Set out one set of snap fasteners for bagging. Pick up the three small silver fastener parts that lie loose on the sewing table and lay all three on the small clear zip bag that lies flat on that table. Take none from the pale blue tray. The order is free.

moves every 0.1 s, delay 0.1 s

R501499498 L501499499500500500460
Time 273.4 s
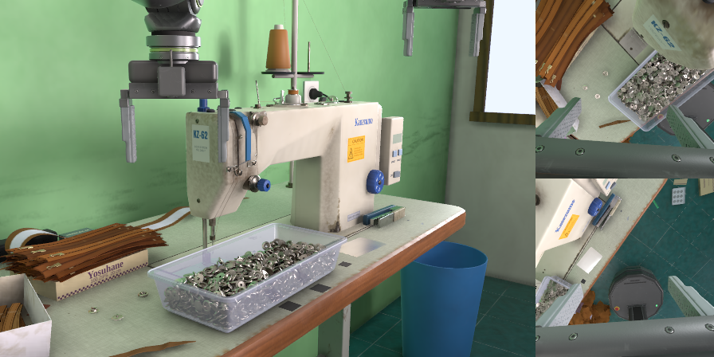C510 R581489498500600500600500505110e616460439 L472526429500600500600500505110e469465356

L500501498500499500460
L498504497500497500460
R502499499 L494509496500494500460
L491515494500491500460
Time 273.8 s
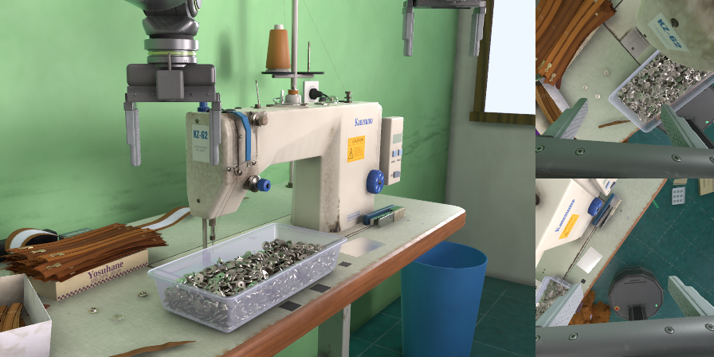C510 R581489498500600500600500505110e616460439 L471529428500600500600500510079e470466355

L487521492500488500460
L484525491500485500460
L482528490500483501472
L481530490500482501500
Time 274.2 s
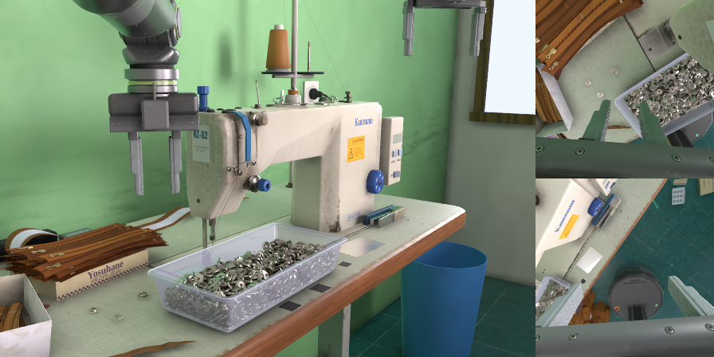C510 R581489498500600500600500505110e616460439 L463540425500600499595500531022e472469354

L481530490501482500500
L481529490501482500500
L481529489500482501500
L481530489500482501500
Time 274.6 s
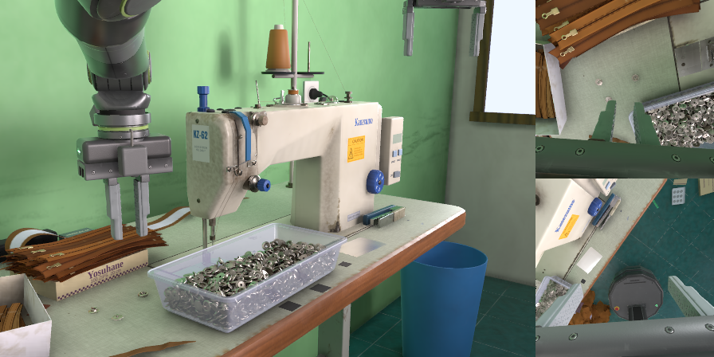C510 R581489498500600500600500505110e616460439 L455554420501600500583500556022e476474354

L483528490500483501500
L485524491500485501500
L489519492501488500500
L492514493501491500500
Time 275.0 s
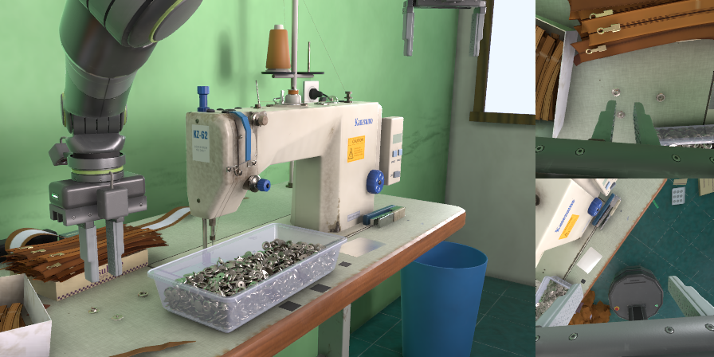C510 R581489498500600500600500505110e616460439 L448565416501600500568500573022e479478358

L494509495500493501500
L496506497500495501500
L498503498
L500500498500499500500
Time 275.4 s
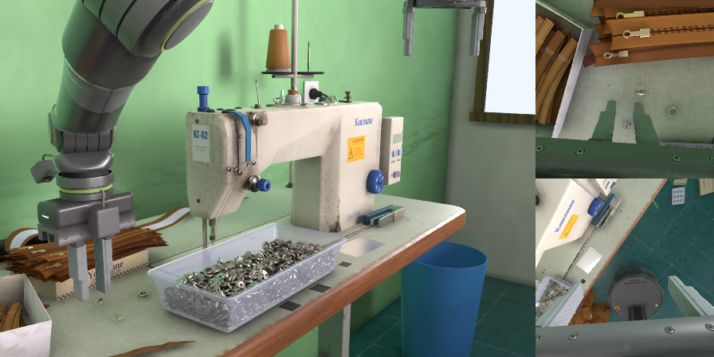C510 R581489498500600500600500505110e616460439 L445569415500600500562500578022e480479360

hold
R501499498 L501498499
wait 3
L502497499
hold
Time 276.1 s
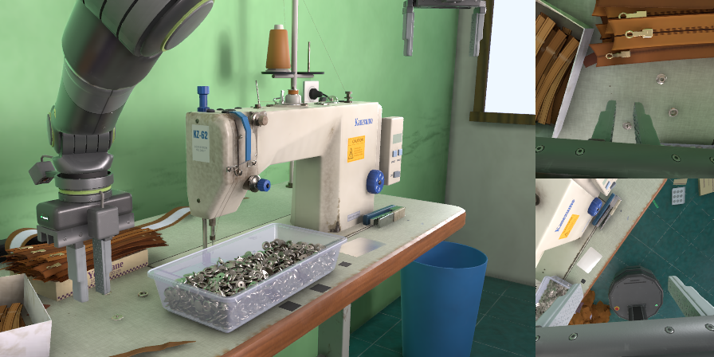C510 R581489498500600500600500505110e616460439 L445569415500600500562500579022e479479360

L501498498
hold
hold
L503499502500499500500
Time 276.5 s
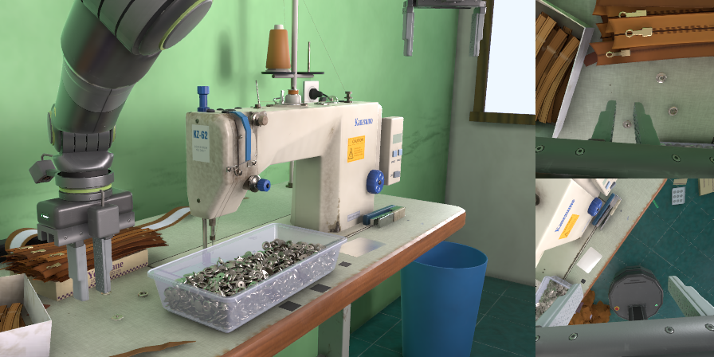C510 R581489498500600500600500505110e616460439 L446568415500600500562500579022e479478359

L505500506500497500500
L508501511500495501500
L509502516500493501500
L507502520500491500500
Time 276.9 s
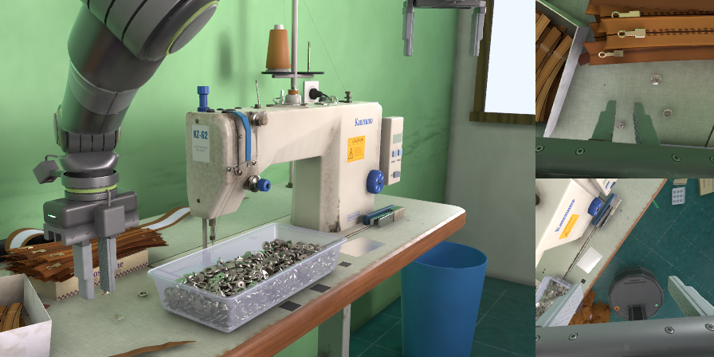C510 R581489498500600500600500505110e616460439 L448569419500600500557500582022e481481363

L504502521500491500500
L499501518500493500500
L495499513500494500500
L493498508
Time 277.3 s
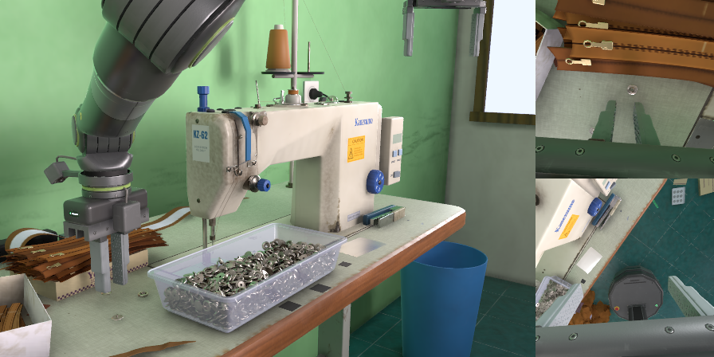C510 R581489498500600500600500505110e616460439 L448570427500600499547500588022e483482372

L495498504501498500500
L498497501
hold
L501499499
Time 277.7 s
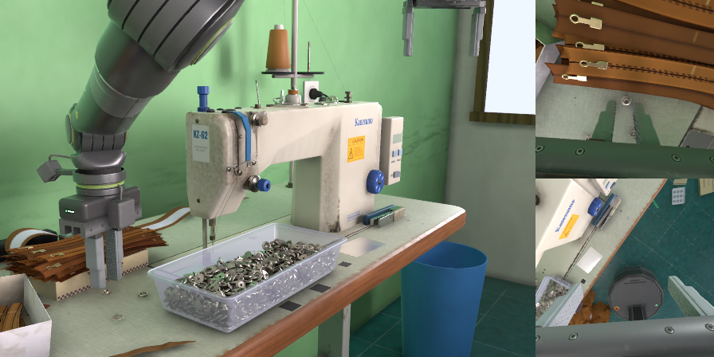C510 R581489498500600500600500505110e616460439 L446570429500600500544500590022e482481374

hold
hold
hold
L501500500
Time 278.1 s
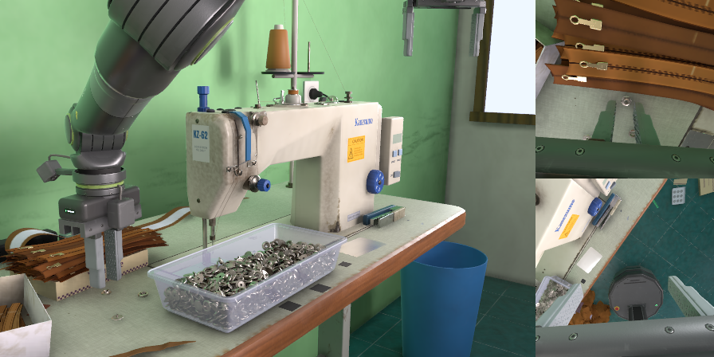C510 R581489498500600500600500505110e616460439 L446570430500600500544500590022e482481375

L501503500
L501504500
L501504501
L501504500
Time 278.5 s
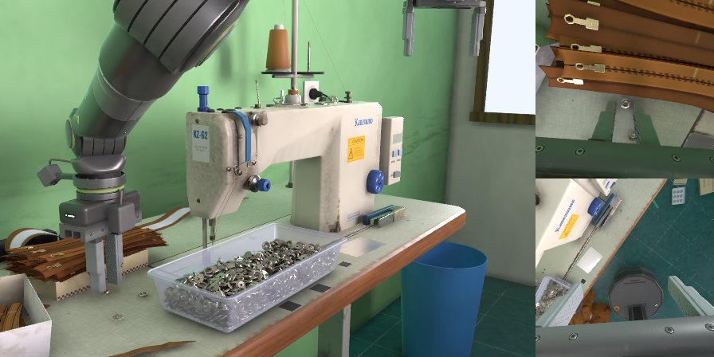C510 R581489498500600500600500505110e616460439 L446572430500600500544500590022e483482377

L501504499
L501504498
L501504499
L502504499
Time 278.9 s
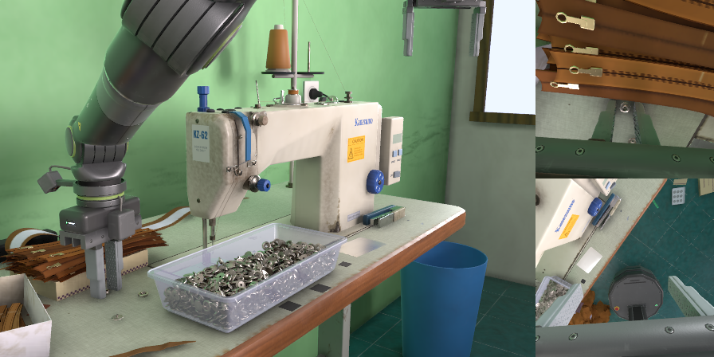C510 R581489498500600500600500505110e616460439 L445574430500600500544500590022e484482379

L501498499
hold
hold
hold
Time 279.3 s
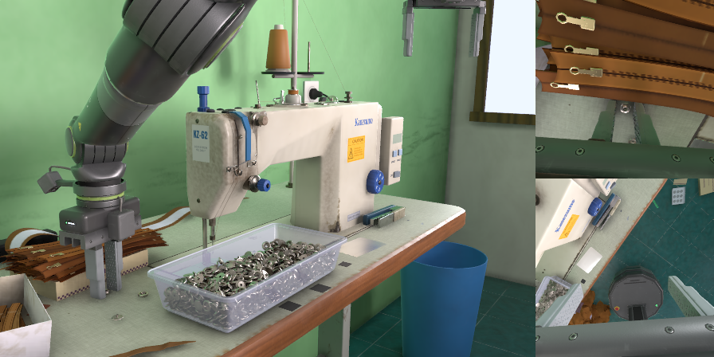C510 R580489498500600500600500505110e616460439 L445574430500600500544500590022e484482379

hold
hold
L502499499
L502500499
hold
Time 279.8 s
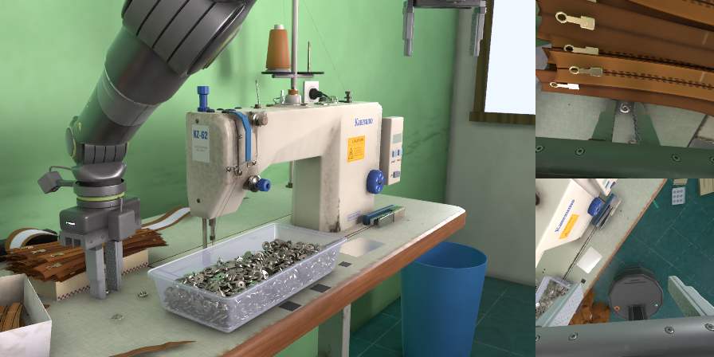C510 R581489498500600500600500505110e616460439 L445574430500600500544500590022e484482379

hold
L501500499500500500486
hold
hold
L502500500
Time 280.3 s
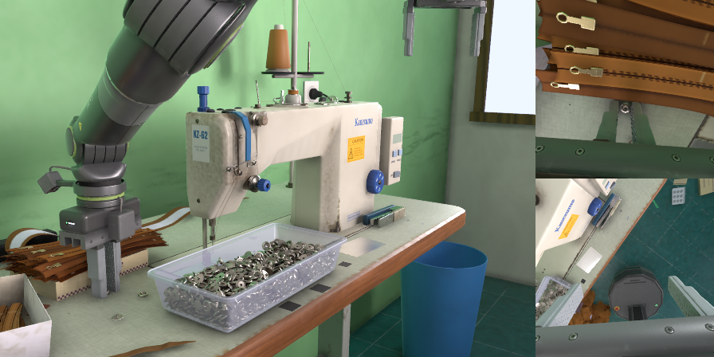C510 R581489498500600500600500505110e616460439 L445574430500600500544500590013e484482379

hold
hold
L502500499500500500495
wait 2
L503496498
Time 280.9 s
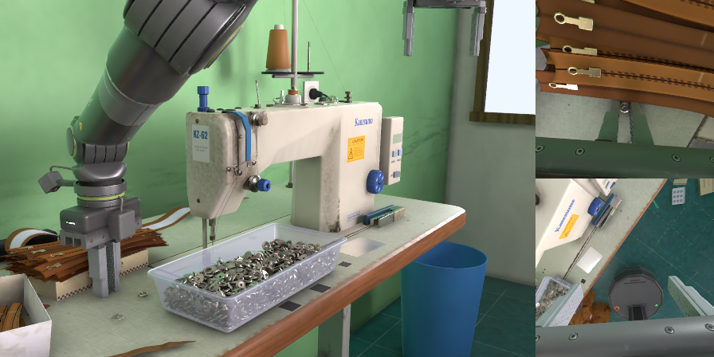C510 R581489498500600500600500505110e616460439 L445574430500600500544500590013e484482379

L506491498500501500500
L511483498501502501500
L517477496501503501500
L526472494501504501500
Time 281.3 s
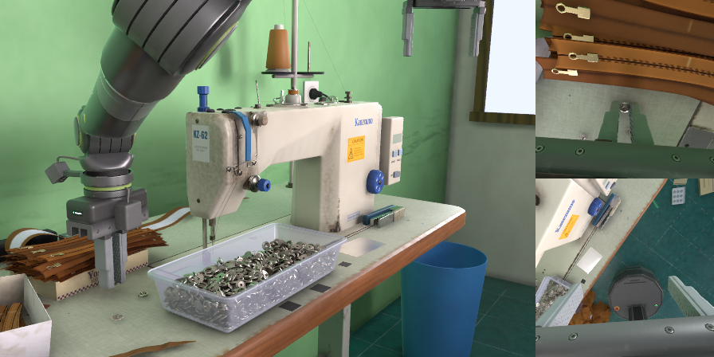C510 R581489498500600500600500505110e616460439 L450568430499600501547500588013e483482370

L533469494501505501500
L540471493501505501500
L545475493501504501500
L548481493502504501500
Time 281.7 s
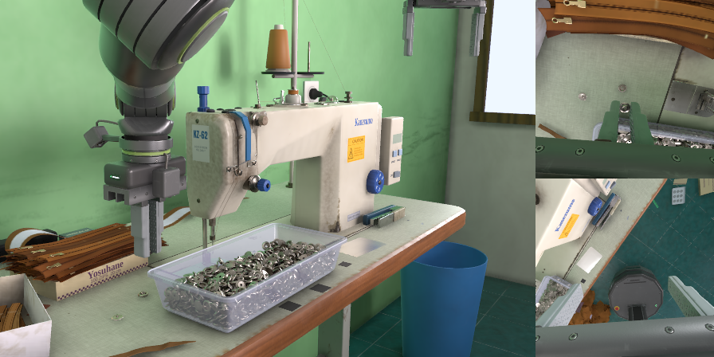C510 R581489498500600500600500505110e616460439 L466556427497600502553500585013e483482356

L550486494502504500500
L551489497502504500500
L551491501502504500500
L551495507501503500500
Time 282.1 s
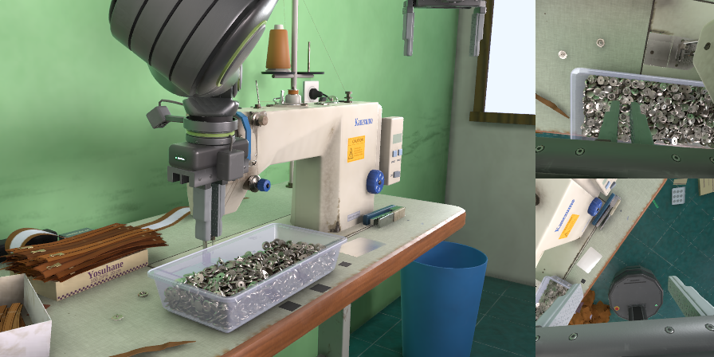C510 R581489498500600500600500505110e616460439 L488551426496600506558497581013e493488350

L550497513501503499500
L548499521501503499500
L545501527500503499500
L541502531
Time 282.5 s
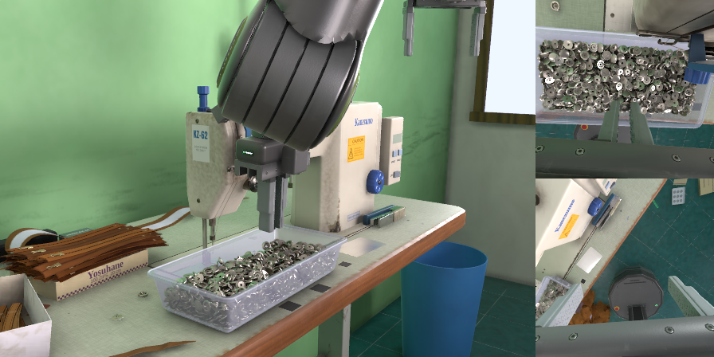C510 R581489498500600500600500505110e616460439 L509551435498600507561496579013e512500358

L537503534500502499500
L535505537499502499500
L533506538499502499500
L532508539499502499500
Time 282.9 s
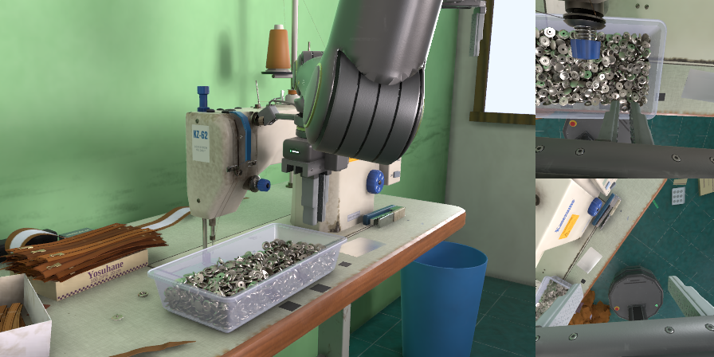C510 R581489498500600500600500505110e615460439 L524553452499600505564496577013e527504376

L530509540499502500500
L529511540499502500500
L528513539499502500500
L526516538499502500500
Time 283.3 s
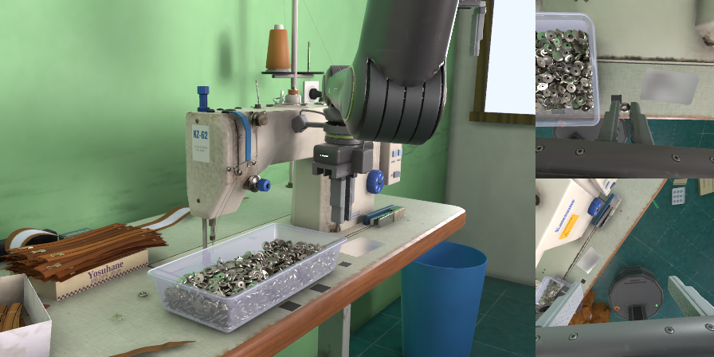C510 R581489498500600500600500505110e615460439 L536559470500600503566498575013e537501395

L525518537499503500500
L521521531499503500500
L517521523
L511518514500501500500
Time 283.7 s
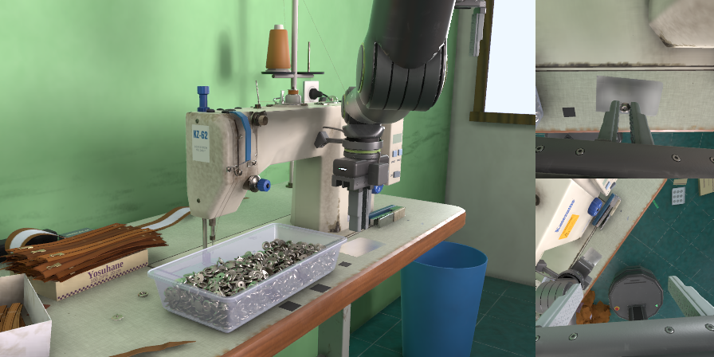C510 R581489498500600500600500505110e615460439 L545568484500600500569500573013e542493413

L506514507500501500500
L503509502
L502505500
L502501499500500500500
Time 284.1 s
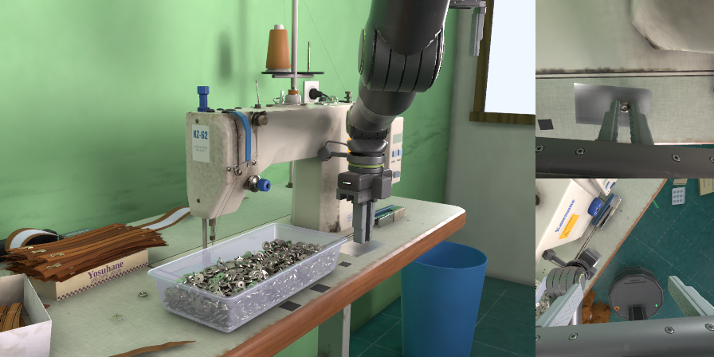C510 R581489498500600500600500505110e615460439 L547574487500600500569500572013e543489419

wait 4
L500499498
L500499498500500500510
hold
hold
